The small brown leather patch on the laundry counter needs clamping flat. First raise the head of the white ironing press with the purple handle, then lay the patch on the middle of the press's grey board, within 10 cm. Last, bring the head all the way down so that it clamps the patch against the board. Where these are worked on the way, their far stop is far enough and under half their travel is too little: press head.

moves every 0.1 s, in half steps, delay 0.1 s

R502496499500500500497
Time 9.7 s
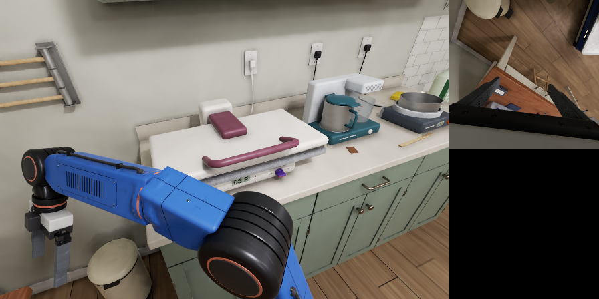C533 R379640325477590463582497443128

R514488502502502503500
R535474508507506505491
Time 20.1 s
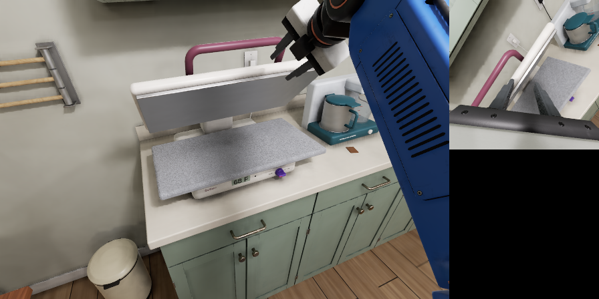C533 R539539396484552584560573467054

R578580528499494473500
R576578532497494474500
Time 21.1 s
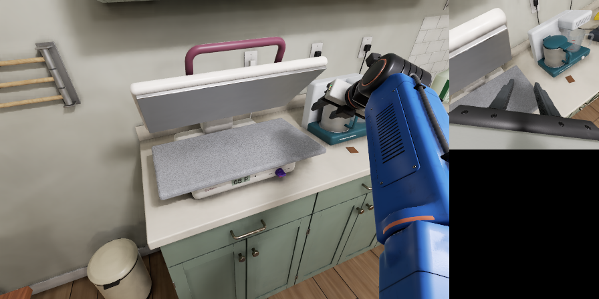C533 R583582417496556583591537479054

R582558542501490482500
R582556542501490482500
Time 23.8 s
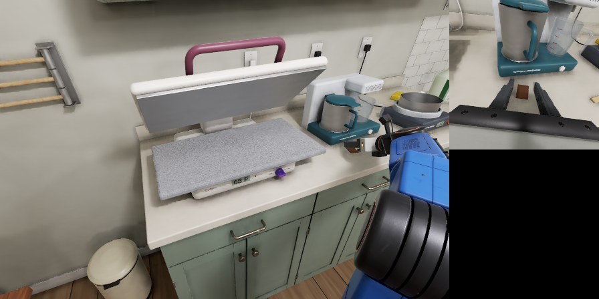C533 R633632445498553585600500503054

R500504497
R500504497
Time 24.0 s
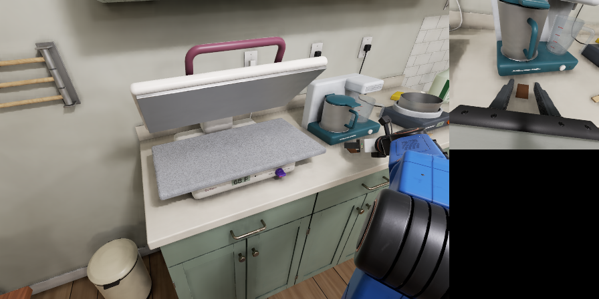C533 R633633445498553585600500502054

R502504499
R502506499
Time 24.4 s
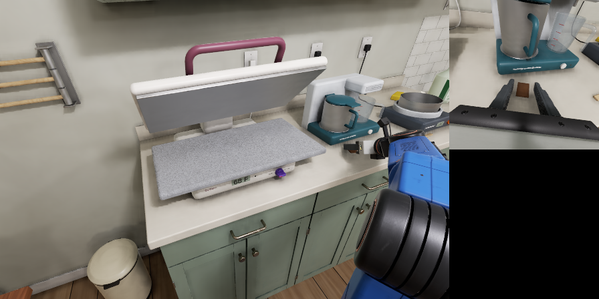C533 R633636445498553585600500502054

R500508497
R500496497
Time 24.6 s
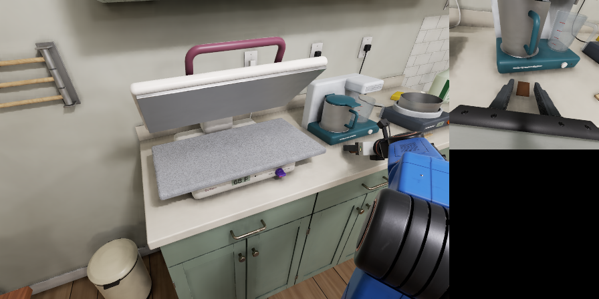C533 R633636445498553585600500502054

hold
hold
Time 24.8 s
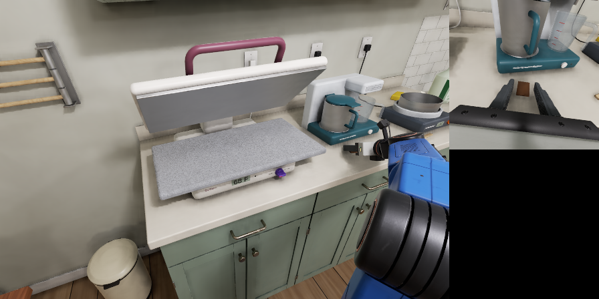C533 R633636445498553585600500502054

hold
hold
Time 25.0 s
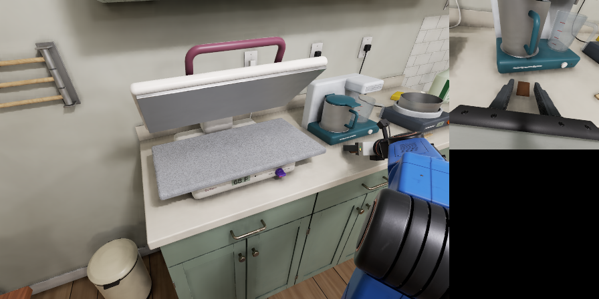C533 R633636445498553585600500502054

hold
R503496498500500500475
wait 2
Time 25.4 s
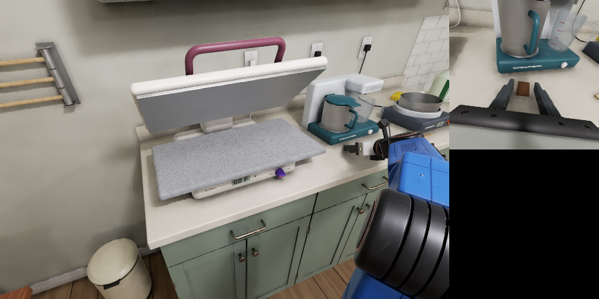C533 R633636445498553585600500502054

R500496497
hold
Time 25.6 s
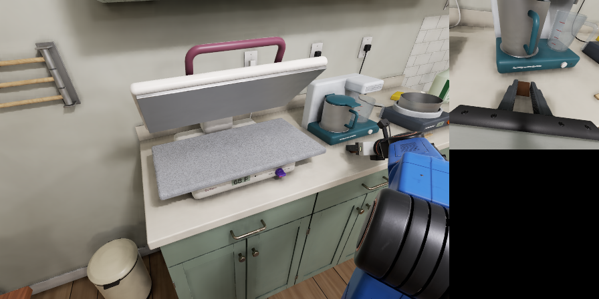C533 R633636445498553585600500502033

hold
R500496497500500500493
R500496497500500500504
hold
R502496499
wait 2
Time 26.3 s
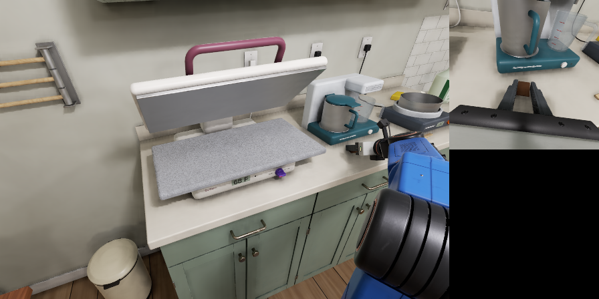C533 R633636445498553584600500502033

hold
R498474494
R490452490
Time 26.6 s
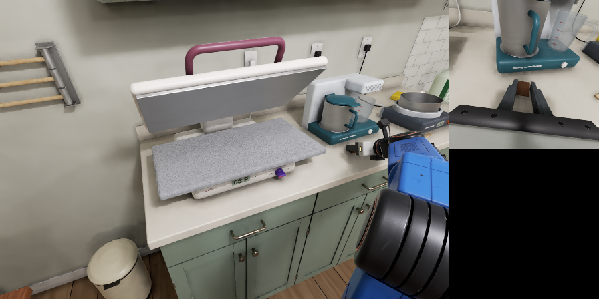C533 R633636445498554584600500502033

R473432478500502497500
R454426468
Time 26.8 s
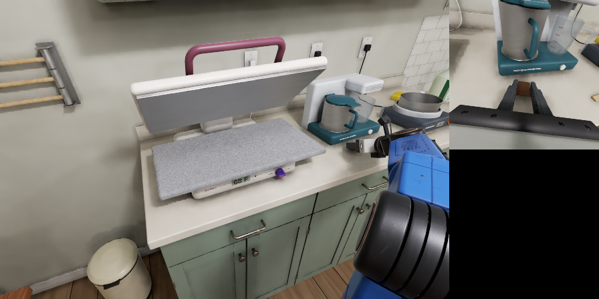C533 R632630444499554584600500501033

R439426459499502498500
R429434459496502498500
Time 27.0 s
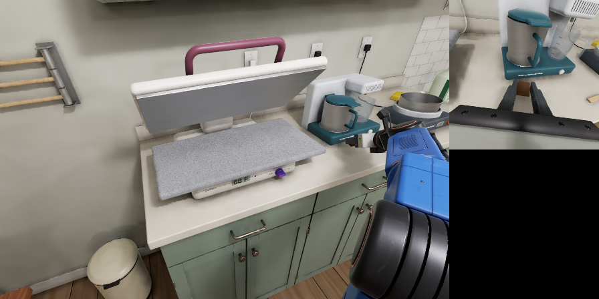C533 R626622440500553585600499500033

R421442461
R416446464
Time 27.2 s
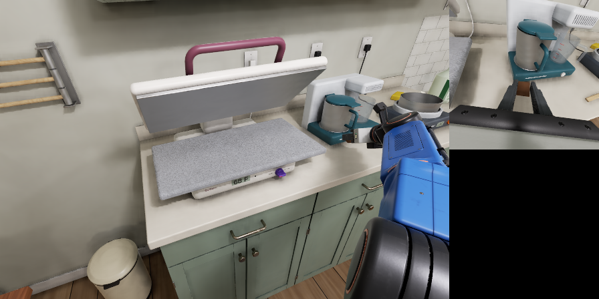C533 R617615436502555584600498499033

R411450471500498500500
R407452479499496498500
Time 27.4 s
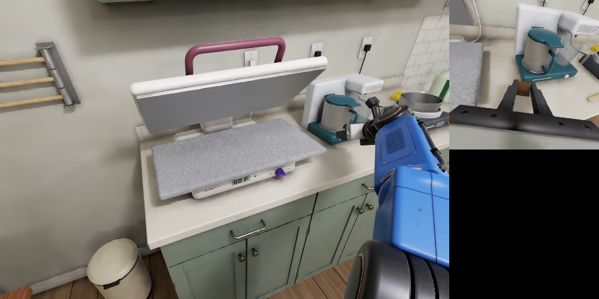C533 R610611433502555584600498499033

R405456486500494500500
R403460493501494502500
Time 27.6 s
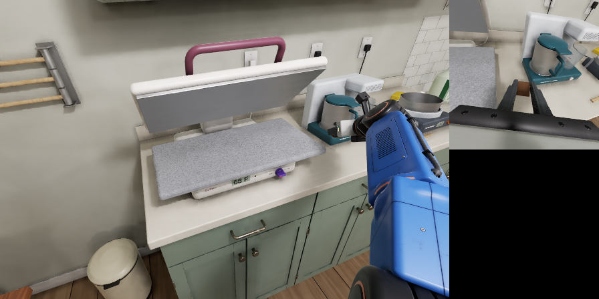C533 R598605431501555583600497500033

R399466498501492502500
R398470499501492502500
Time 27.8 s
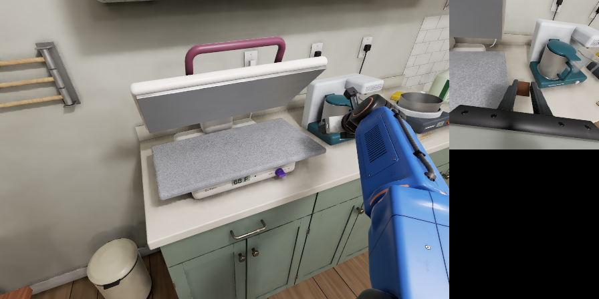C533 R587602430500555584600497502033

R396478498501492502500
R394484495501490502500
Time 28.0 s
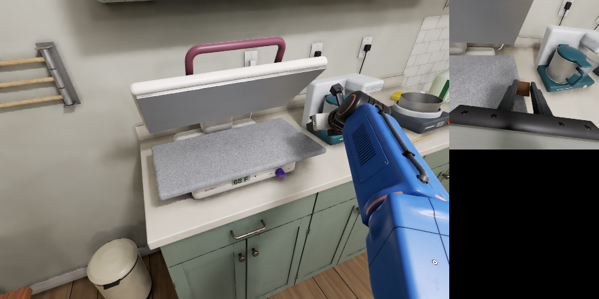C533 R578600431498555584600497504033

R393492493501490502500
R393498490501490502500
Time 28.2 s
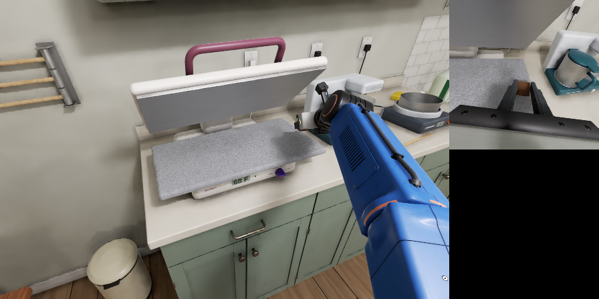C533 R564598430495554584600497508033

R395502486500488503500
R394506485500488503500
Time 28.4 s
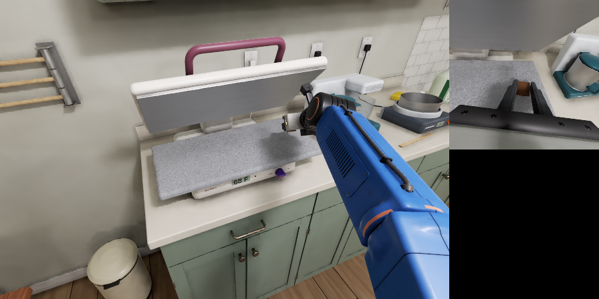C533 R552598429492554584599497511033

R392508483500488503500
R394508482500488503500
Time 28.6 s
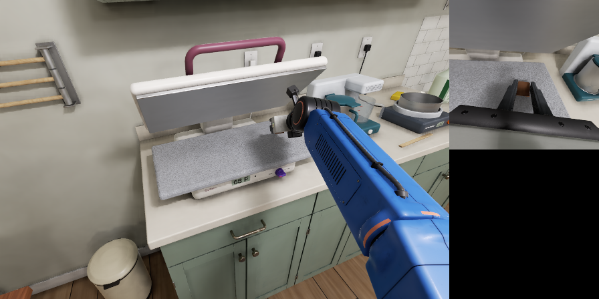C533 R540599428489554583599498515033

R397510482500488503500
R402512483500490503500
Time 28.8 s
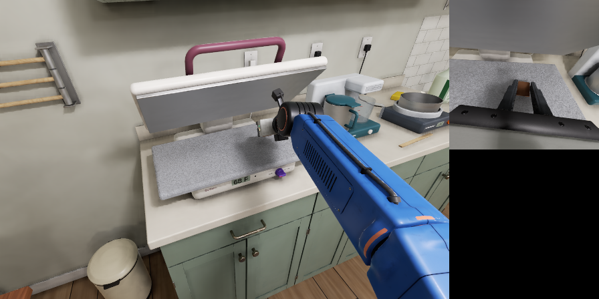C533 R529601426485554583598498518033

R412516485501490504500
R426520487501492502500
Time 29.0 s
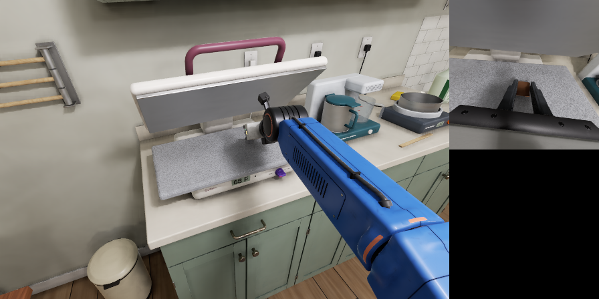C533 R518602425482554582598499521033

R446528489501494502500
R464530493501494502500
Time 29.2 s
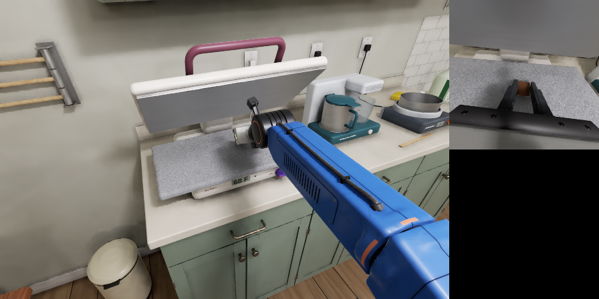C533 R511605424480553582597499524033

R481526495
R492520496498498501519
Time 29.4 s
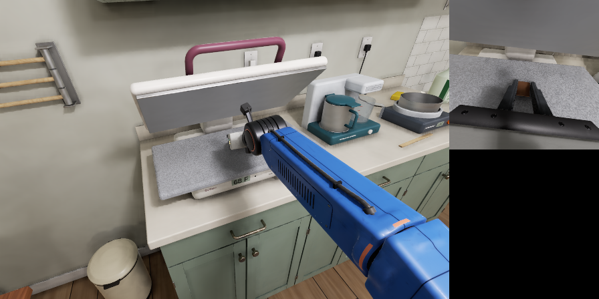C533 R507609423478553582597500526033

hold
R502500499500500500500
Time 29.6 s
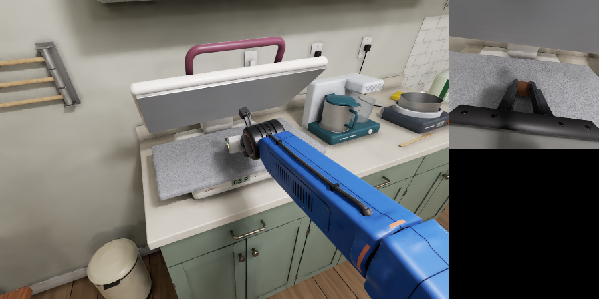C533 R507611423478553582597500526033

hold
hold
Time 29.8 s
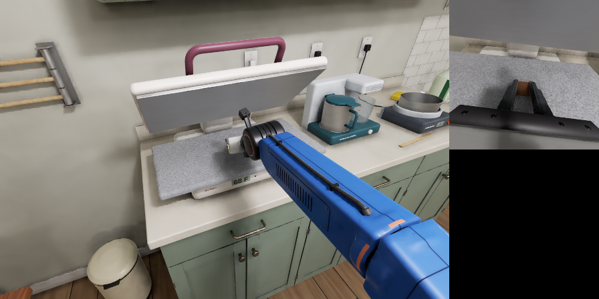C533 R507611423478553582597500526052

hold
hold
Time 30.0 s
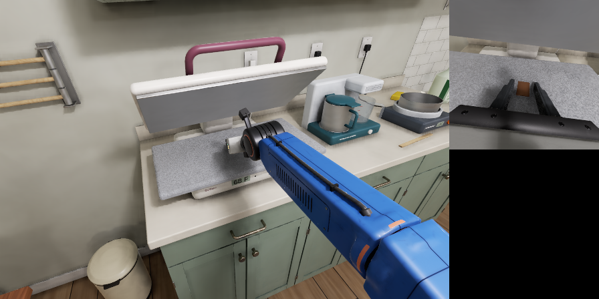C533 R507611423478553582597500526052

hold
R504476482498502501500
R508452465498504504500
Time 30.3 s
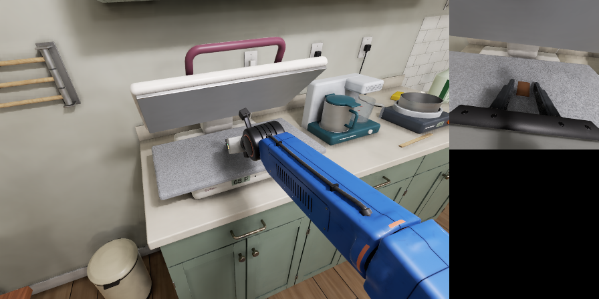C533 R507610422478553582597501525052

R509426450497508512500
R507414441496510521500
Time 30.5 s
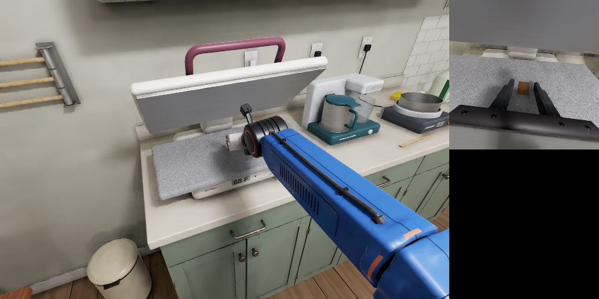C533 R508602417478553582597505523052

R508410435494514528500
R508412435492516532500
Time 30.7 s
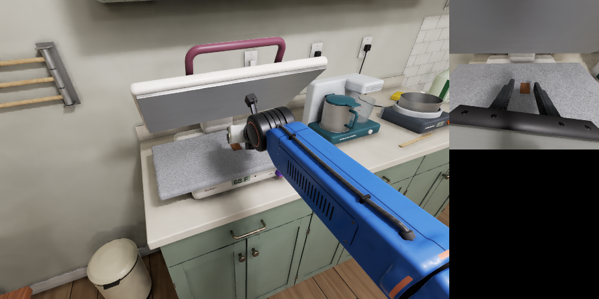C533 R508595412477553582597512519052

R506414437492516532500
R504416438492516532500
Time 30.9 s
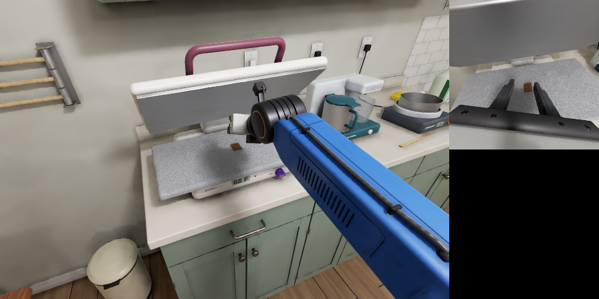C533 R509584404476552582595528511052

R504416441492516532500
R505416445492516532500
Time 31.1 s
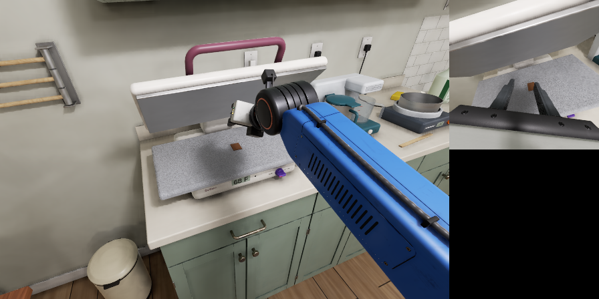C533 R509575397475552582592539504052

R505414448493516533500
R503414452493516533500
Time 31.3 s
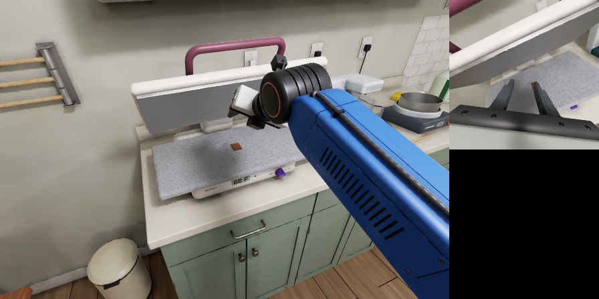C533 R510566392473551582586550497052

R500412462492516532500
R498408471493514533500
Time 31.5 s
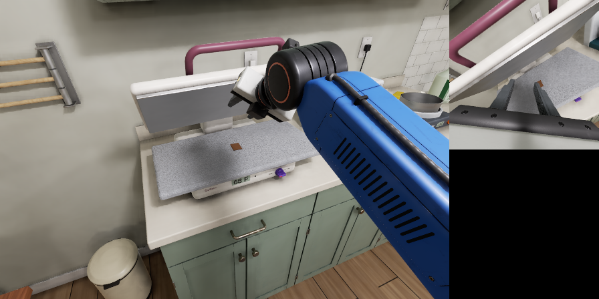C533 R509559388473550582581558492052

R495406481493514533500
R494406487493516533500
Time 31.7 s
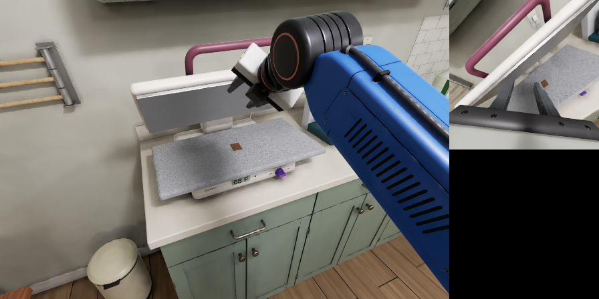C533 R509547385471549582570569484052

R491410495493516533500
R487416503495516532500
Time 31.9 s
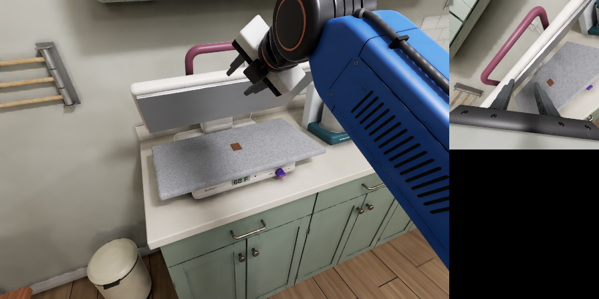C533 R508539384470548583562575479052

R484424512495516532500
R484434518492516532500
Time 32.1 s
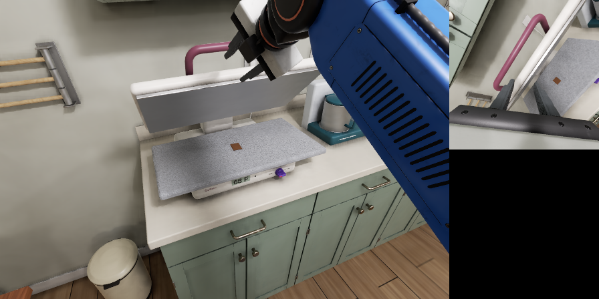C533 R506531385470546583551581473052

R480450529490516533500
R475464540492516532500
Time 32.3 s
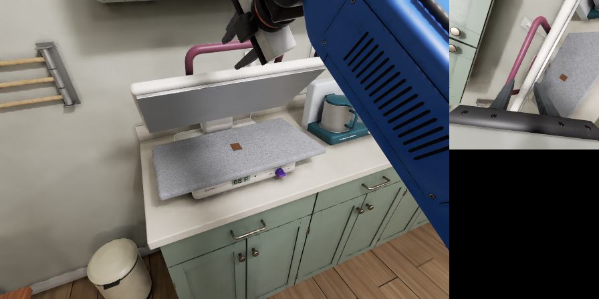C533 R504524389470546583536587465052

R469486558492514529500
R466504573493512523500
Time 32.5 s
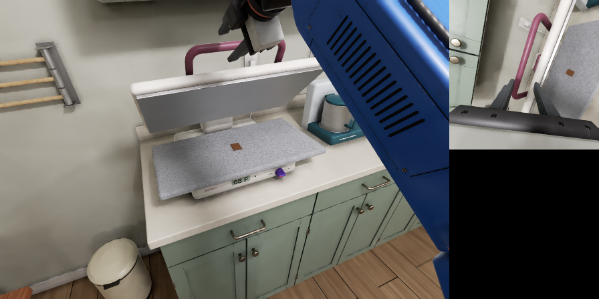C533 R501522393469546584527588462052

R469516573497510515500
R476520560499506508500
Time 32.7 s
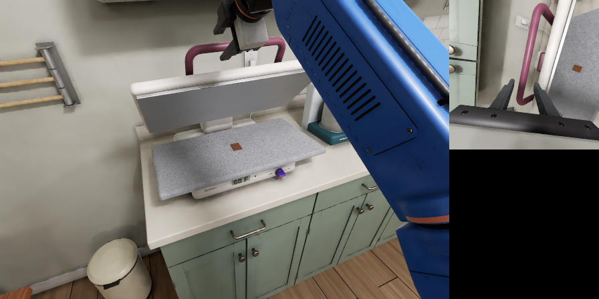C533 R497523402470546583518589458052

R482518542
R489512529
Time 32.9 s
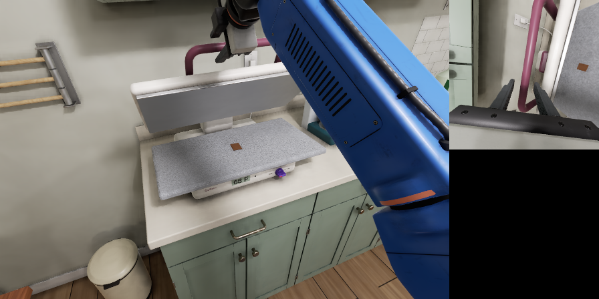C533 R495526408470546584515589457052

R496504514
hold
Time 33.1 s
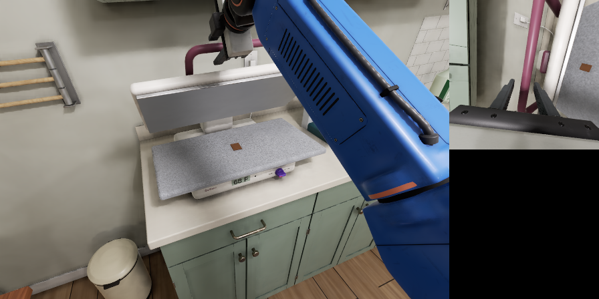C533 R494528411470546584516589457052

hold
R502494496500500500464
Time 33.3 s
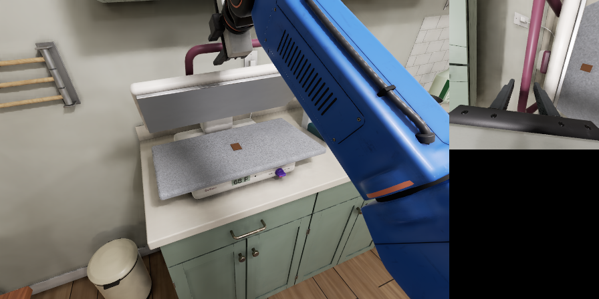C533 R494528411470545584516589457052

R502496496
hold
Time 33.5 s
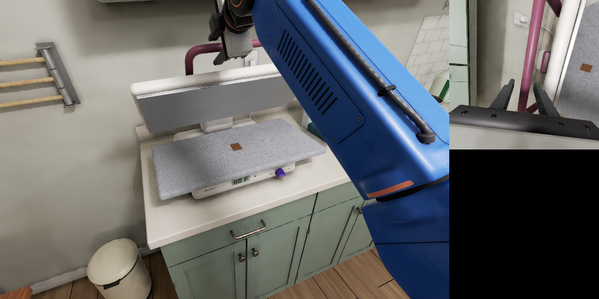C533 R494528411470546584516589457052

hold
hold
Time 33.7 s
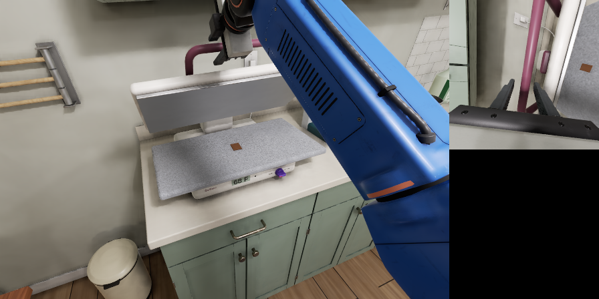C533 R494528411470546584516589457034

hold
hold
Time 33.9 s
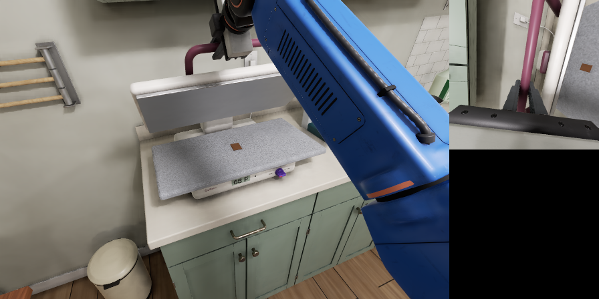C533 R494528411470546584515589457022

hold
R502494496500500500492
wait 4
R503494495
hold
hold
R508508481
R514524463
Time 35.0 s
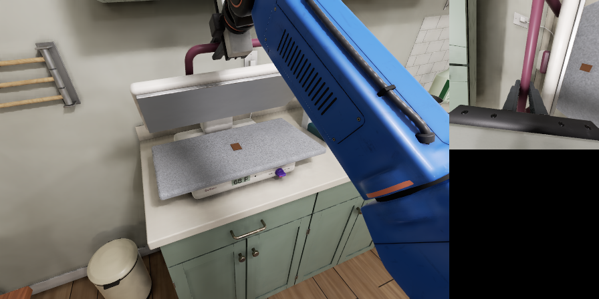C533 R494528411470546584515589457022

R519546447496500498500
R523564436492500496500
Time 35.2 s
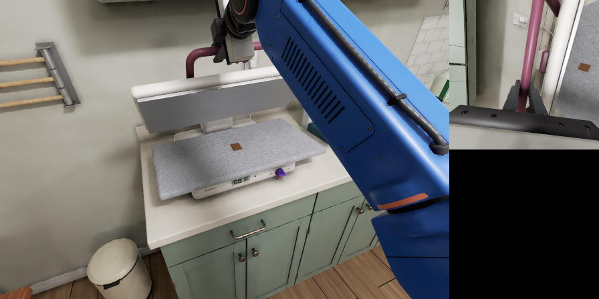C533 R495532407470545584515589458022

R525580432490500497500
R525588432490500497500
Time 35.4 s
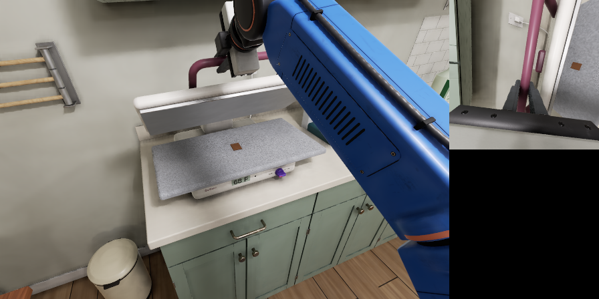C533 R497537402470546584516589457021

R523594439489500496500
R522598444489500496500
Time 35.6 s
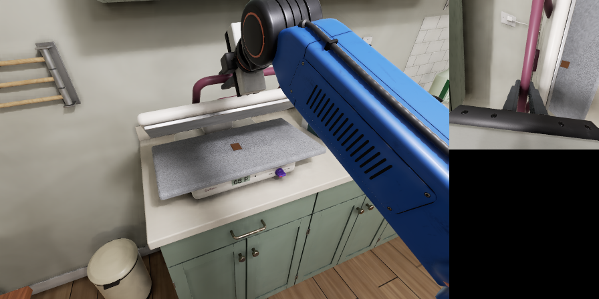C533 R500549393470548583516588455021

R519602450489500496500
R517602456489500496500
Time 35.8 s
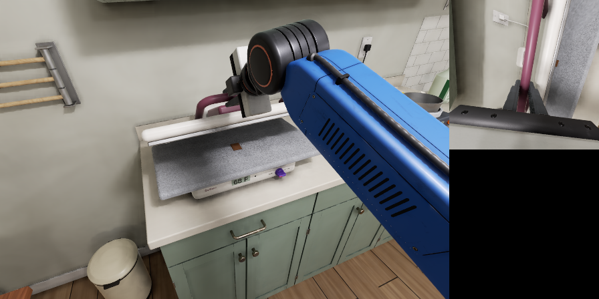C533 R502557389471550582517587453021

R514602463489500496500
R512598470489500496500
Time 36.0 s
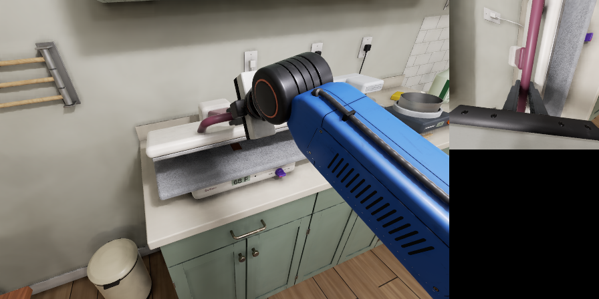C533 R504571384471553580518585450022

R509590475
R506574482492500496500
